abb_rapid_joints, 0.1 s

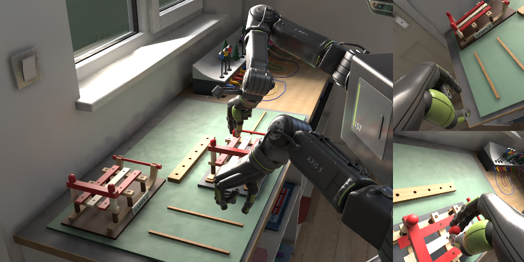R joints 116 48 -118 131 -96 108 -20, 359 -277 158, 2 -1 -100, 13 -99 1, 9, tips 15 33 124, 24 58 126, 6 57 125, -10 42 56, -22 42 51. L joints 91 51 -84 125 66 -72 54, 442 118 186, 0 0 -100, -91 41 0, 17, tips 15 -24 124, 15 -70 126, 6 -44 74, -10 -40 66, -21 -40 59. Torso joints 330. Base. Camera 602 870 763, -10 -88 -46, -99 12 -2
T_ROB_R: MoveAbsJ [115.8,47.9,-118.2,131.2,-95.7,108.0,-19.5], vmax, fine, tool0;
T_ROB_R: g_MoveTo 9.2;
T_ROB_R: Set_thumb [14.5,33.1,124.1];
T_ROB_R: Set_index [23.6,57.8,126.0];
T_ROB_R: Set_middle [5.9,56.8,124.9];
T_ROB_R: Set_ring [-9.9,42.1,56.1];
T_ROB_R: Set_little [-21.9,41.9,50.8];
T_ROB_L: MoveAbsJ [91.3,50.6,-84.2,125.2,65.5,-72.0,53.8], vmax, fine, tool0;
T_ROB_L: g_MoveTo 17.5;
T_ROB_L: Set_thumb [14.8,-24.1,124.5];
T_ROB_L: Set_index [15.1,-69.5,125.6];
T_ROB_L: Set_middle [6.3,-43.6,73.8];
T_ROB_L: Set_ring [-9.8,-39.9,66.5];
T_ROB_L: Set_little [-21.0,-39.5,59.2];
Set_torso [329.7];
Set_base [0.0,0.0,0.0];

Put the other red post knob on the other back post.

T_ROB_R: MoveAbsJ [120.8,36.5,-119.5,130.3,-82.3,103.7,-8.3], vmax, fine, tool0;
T_ROB_R: g_MoveTo 0.0;
T_ROB_R: Set_thumb [16.0,45.1,120.3];
T_ROB_R: Set_index [22.1,50.0,123.6];
T_ROB_R: Set_middle [5.5,52.6,123.2];
T_ROB_R: Set_ring [-10.1,42.2,56.0];
T_ROB_R: Set_little [-21.5,42.0,50.6];
T_ROB_L: g_MoveTo 17.6;
T_ROB_L: Set_thumb [14.9,-23.9,124.5];
T_ROB_L: Set_index [15.0,-69.2,125.5];
T_ROB_L: Set_middle [6.4,-43.9,73.9];
T_ROB_L: Set_ring [-9.9,-40.7,66.4];
T_ROB_L: Set_little [-20.8,-39.6,59.3];
Set_base [0.0,0.1,0.0];
